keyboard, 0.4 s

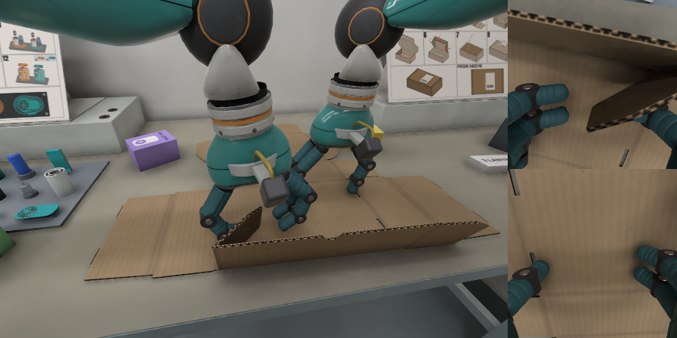R 125 234 296, -2 100 1, -99 -2 -14, 82, tips 0 -51 145, 12 49 146, -12 48 146. L 10 226 200, 14 99 0, -96 13 -26, 40, tips 0 29 129, 12 -28 131, -12 -28 131. Base. Head 0 33. Camera 252, 0 55 84, 100 0 0

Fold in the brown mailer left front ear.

R> x15 L> d18 f6 s12 k3 q6 x1
